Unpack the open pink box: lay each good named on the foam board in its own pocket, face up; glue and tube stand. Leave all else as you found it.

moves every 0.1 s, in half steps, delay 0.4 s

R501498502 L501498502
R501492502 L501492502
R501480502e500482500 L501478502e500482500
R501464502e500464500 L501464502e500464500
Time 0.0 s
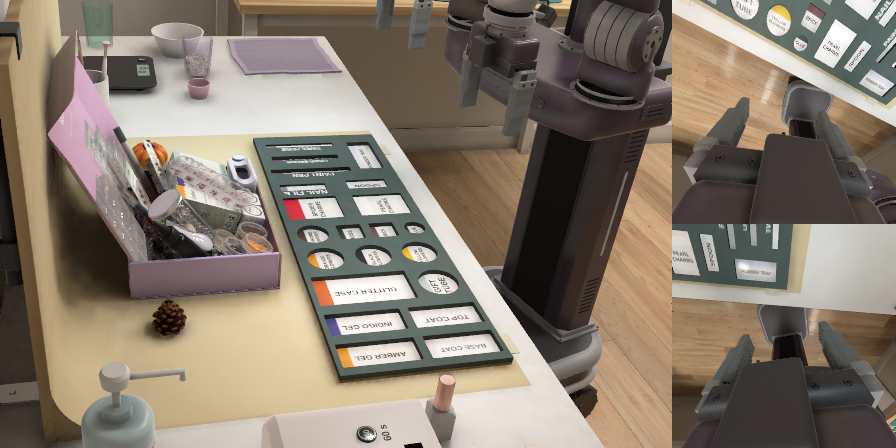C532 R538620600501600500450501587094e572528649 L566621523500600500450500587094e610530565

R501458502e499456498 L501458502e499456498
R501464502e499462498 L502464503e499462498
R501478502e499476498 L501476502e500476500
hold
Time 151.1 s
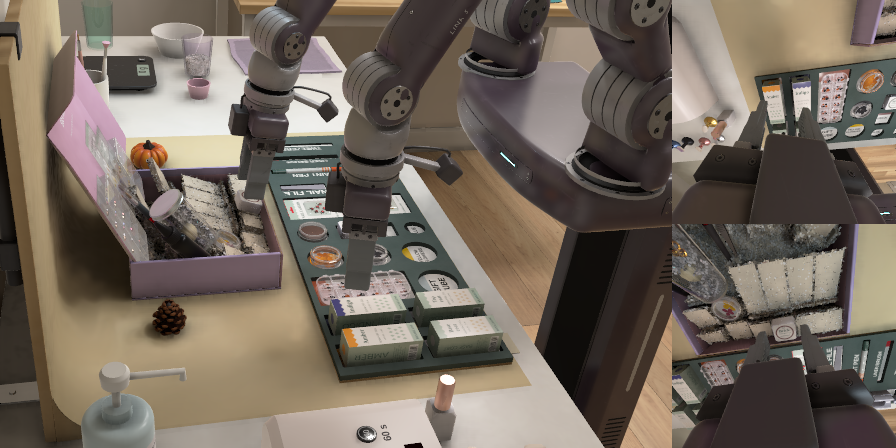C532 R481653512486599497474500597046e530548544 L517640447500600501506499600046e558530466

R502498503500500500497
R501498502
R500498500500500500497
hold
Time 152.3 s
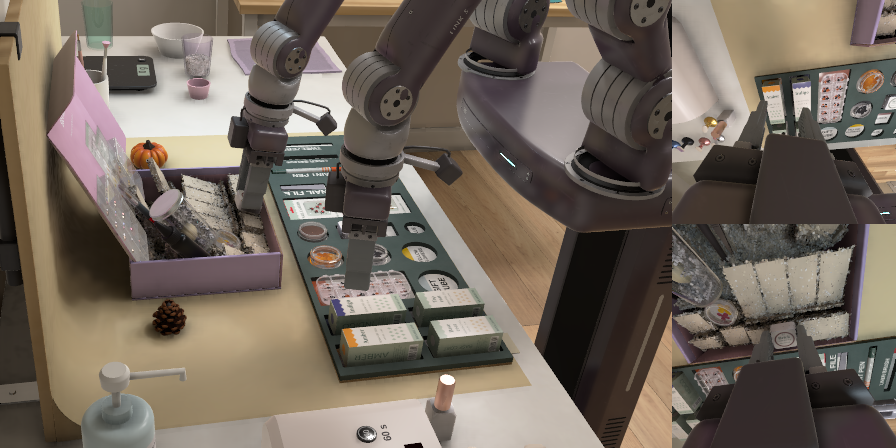C532 R480657512485599497474499597035e529550543 L517640447500600501506499600046e558530466

R496486501
R490466499
R490436499501500497500
R504416499501502494500
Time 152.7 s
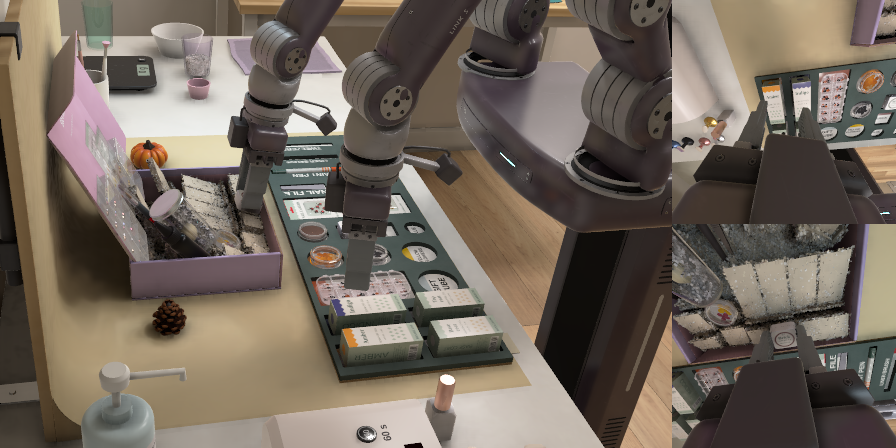C532 R480657512485599496474500597035e529551543 L517640447500600501506499600046e558530466

R547420502502502489500
R591442506504500485500
R619468509503500483500
R629488510504502481500
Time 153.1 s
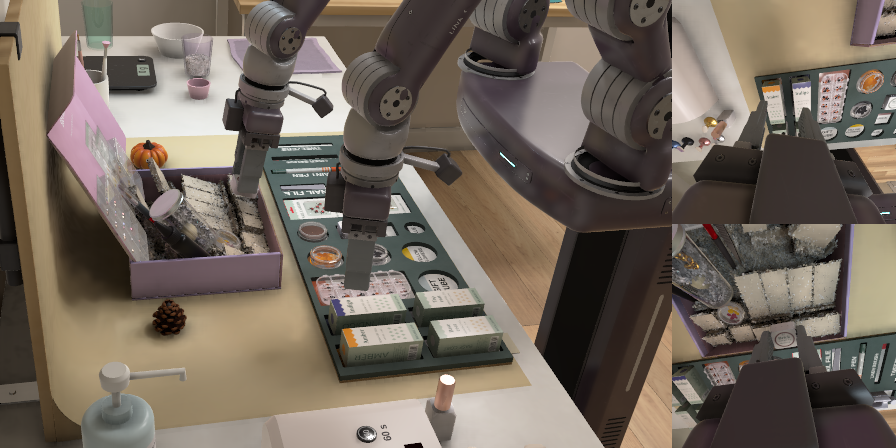C532 R479648512486599496474500597035e530547544 L517640447500600501506499600046e558530466

R631498509504502481500
R631504509504500481500
R626520509504500481500
R617542509505502482500
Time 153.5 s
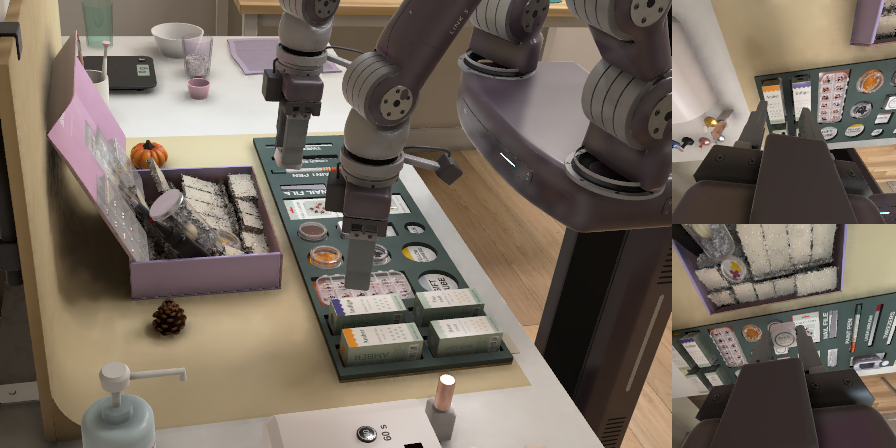C532 R498637513496600498475500597035e540537548 L517640447500600501506499600046e558530466

R584572506503500486500
R545594503501500490500
R521590503
R508568502
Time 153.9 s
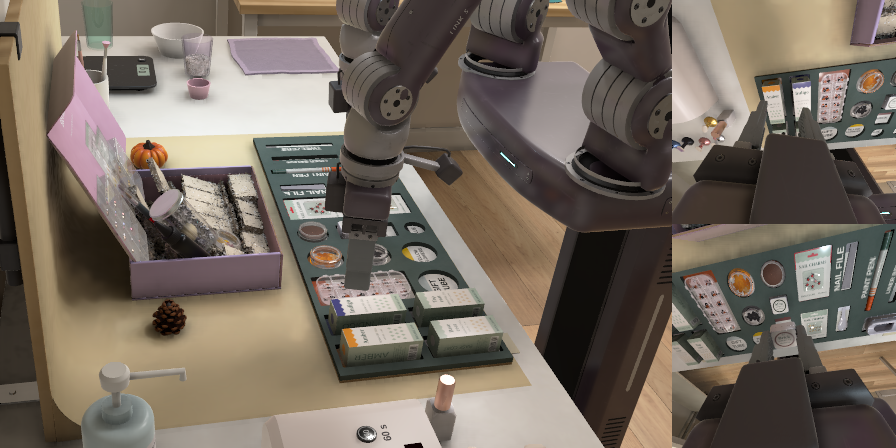C532 R524640515508600502475500597035e550532549 L517640447500600501506499600046e558530466

R504536502
hold
hold
R501500502
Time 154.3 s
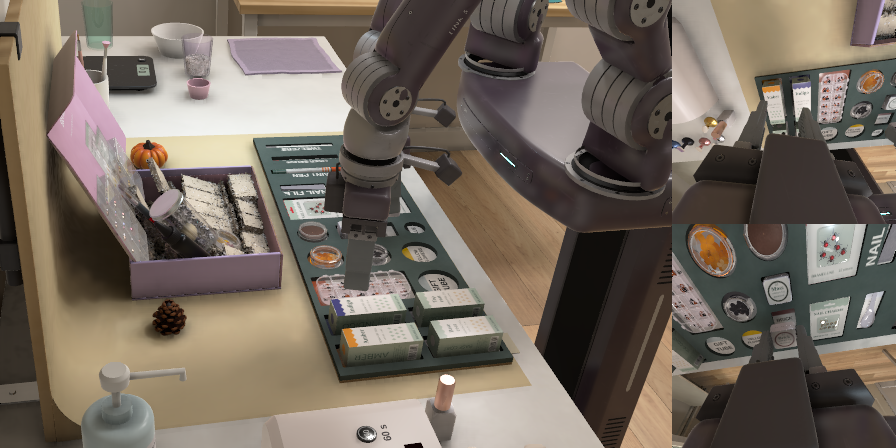C532 R532658515514599503476500597035e547540542 L517640447500600501506499600046e557530466

R501502502
R501512504501500497500
R501520504503498493500
R501522504
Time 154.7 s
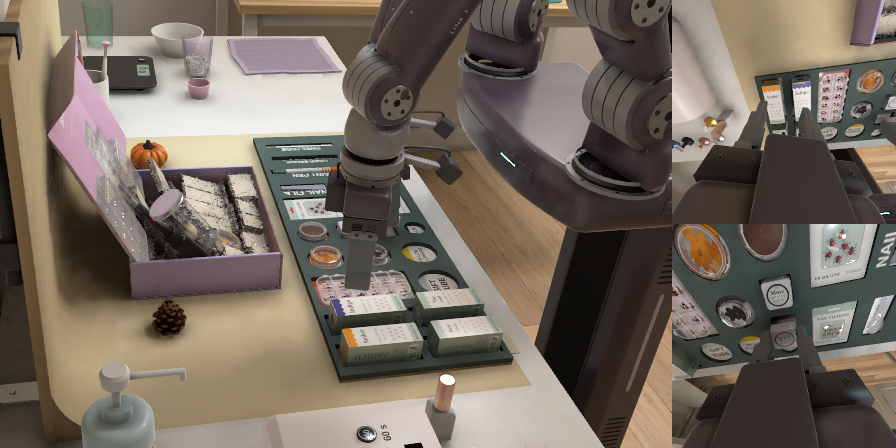C532 R532661515514599503476501597035e546543540 L517640447500600501506499600046e558530466

R501518502500500500511
R501510502
R501502502500500500500
hold
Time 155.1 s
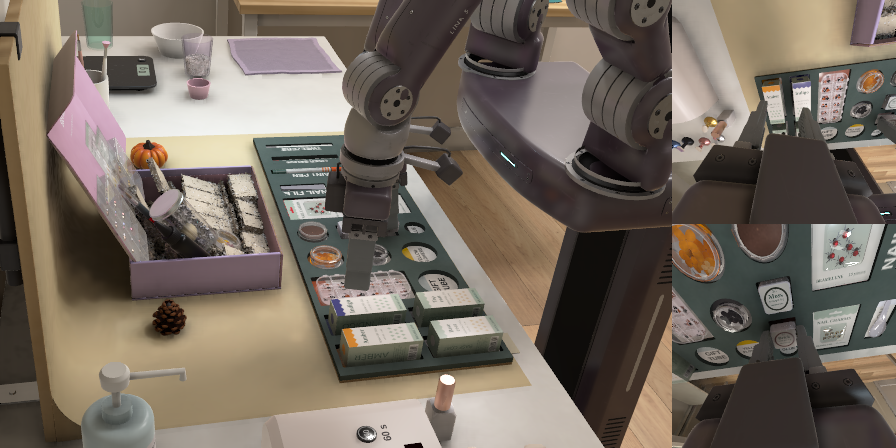C532 R532664516517599504475500597035e544545538 L517640447500600501506499600046e558530466

hold
hold
R500488500 L473494518501498504500
R496474505 L444490535501496509504
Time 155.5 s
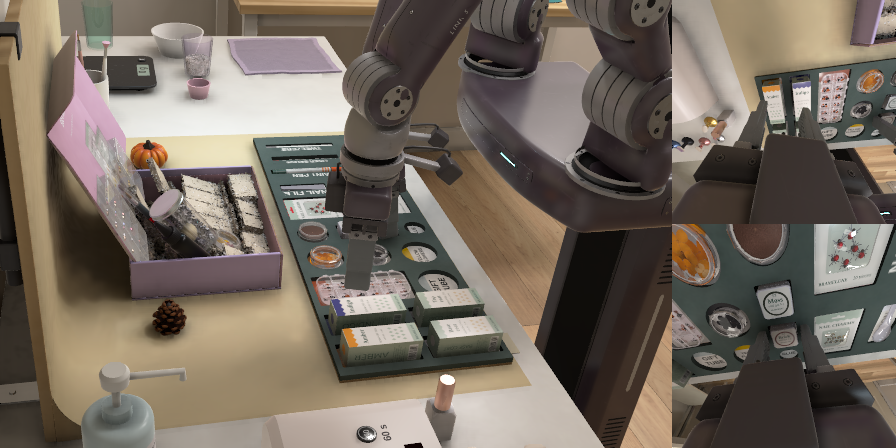C532 R532666516517599504475500597046e543547537 L517640447500600501506499600046e558530466

R480462523498496501500 L415486552503494512500
R463454549498492504500 L395484563506490516508
R447458572497490507500 L385482570506488520500
R436466588497488507500 L382482572506488523511
R432470596497484507500 L382482572507488522500
